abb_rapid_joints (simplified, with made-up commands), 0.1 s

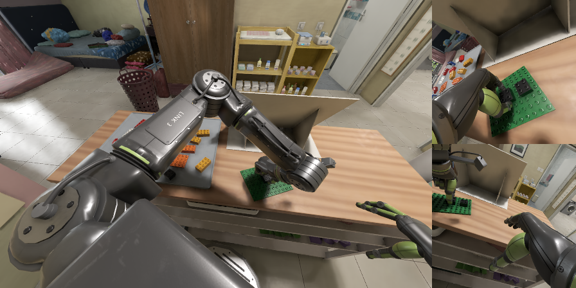R joints -13 57 12 132 -110 53 -166, 391 -242 72, 15 39 -91, 91 31 29, 96, tips 15 -12 123, 21 106 124, 4 106 125, -13 107 122, -28 104 102. L joints 98 7 -112 105 72 -99 149, 428 37 28, 1 0 -100, -64 -77 -1, 14, tips 15 -26 124, 15 -66 125, 7 -45 63, -10 -43 56, -22 -42 51. Torso joints 341. Base. Head 33 47. Camera 87 42 509, 57 38 -73, 55 -84 0
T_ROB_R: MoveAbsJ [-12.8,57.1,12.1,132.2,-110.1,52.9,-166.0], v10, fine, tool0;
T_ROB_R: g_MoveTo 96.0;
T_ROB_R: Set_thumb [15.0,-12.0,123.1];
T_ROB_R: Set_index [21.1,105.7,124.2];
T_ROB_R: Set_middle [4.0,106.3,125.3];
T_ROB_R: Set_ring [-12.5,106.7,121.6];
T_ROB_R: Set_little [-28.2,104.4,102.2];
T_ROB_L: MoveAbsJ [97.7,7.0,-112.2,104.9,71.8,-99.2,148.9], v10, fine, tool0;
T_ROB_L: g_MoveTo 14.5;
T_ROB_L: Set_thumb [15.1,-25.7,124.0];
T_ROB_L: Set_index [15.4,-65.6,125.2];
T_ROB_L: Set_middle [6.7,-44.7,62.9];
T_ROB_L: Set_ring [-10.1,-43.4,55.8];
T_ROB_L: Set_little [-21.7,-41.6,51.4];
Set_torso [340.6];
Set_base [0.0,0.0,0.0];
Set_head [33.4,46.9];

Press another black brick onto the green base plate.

T_ROB_R: MoveAbsJ [-12.6,57.1,12.0,132.2,-110.1,53.0,-166.0], v10, fine, tool0;
T_ROB_L: MoveAbsJ [96.7,6.9,-112.9,104.2,71.5,-98.6,148.6], v50, fine, tool0;
T_ROB_L: g_MoveTo 0.0;
T_ROB_L: Set_thumb [18.3,-54.8,113.4];
T_ROB_L: Set_index [20.3,-37.6,113.8];
T_ROB_L: Set_middle [6.7,-44.7,62.8];
T_ROB_L: Set_ring [-10.4,-42.8,55.9];
T_ROB_L: Set_little [-21.3,-41.6,51.4];
